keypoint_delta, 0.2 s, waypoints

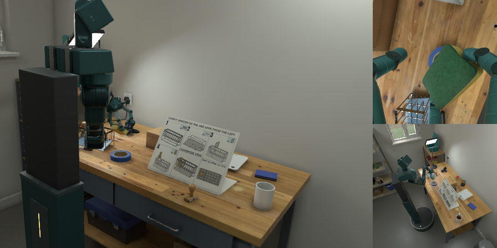R -300 517 1635, 41 91 1, -72 33 -61, 94, tips 0 -56 153, 48 28 152, -48 28 152. Base. Camera 704, 2 28 96, 100 -7 0

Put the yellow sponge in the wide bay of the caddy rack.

R473489537469516509503497510i497498500m504498500 B500500500
